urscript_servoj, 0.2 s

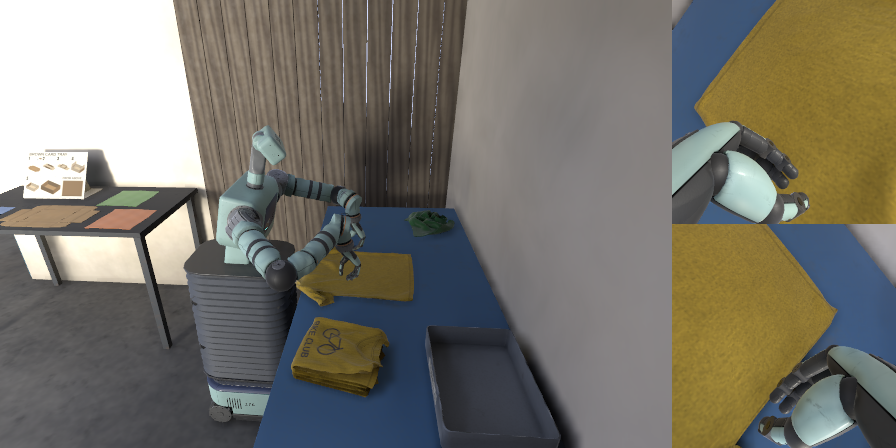R joints 64 70 -41 122 115 -117 103, 453 -225 91, -41 1 -91, 91 -3 -41, 14, tips 13 26 104, 18 52 105, 3 52 106. L joints 80 33 -53 104 116 -133 122, 459 22 76, -48 4 -88, -88 7 48, 14, tips 13 -26 104, 17 -52 105, 4 -53 106. Torso joints 167. Base. Camera 550 -1417 848, -10 90 -42, 100 10 -2
servoj([1.1233, 1.2203, -0.7077, 2.1259, 2.0077, -2.0465, 1.7953]) # right
rq_move(211) # right
set_thumb([0.013, 0.026, 0.104]) # right
set_index([0.018, 0.052, 0.105]) # right
set_middle([0.003, 0.052, 0.106]) # right
servoj([1.3963, 0.5741, -0.9187, 1.8127, 2.0269, -2.3128, 2.1369]) # left
rq_move(210) # left
set_thumb([0.013, -0.026, 0.104]) # left
set_index([0.017, -0.052, 0.105]) # left
set_middle([0.004, -0.053, 0.106]) # left
set_torso([0.167])
set_base([0.000, 0.000, 0.0000])

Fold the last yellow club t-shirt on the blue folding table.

servoj([1.1572, 1.1280, -0.7169, 2.0447, 1.9025, -2.0514, 1.7843]) # right
rq_move(209) # right
set_middle([0.003, 0.053, 0.105]) # right
servoj([1.3707, 0.5831, -0.8487, 1.7711, 1.9094, -2.3258, 2.0366]) # left
rq_move(209) # left
set_middle([0.004, -0.054, 0.105]) # left
set_torso([0.165])
set_base([0.000, 0.000, 0.0002])
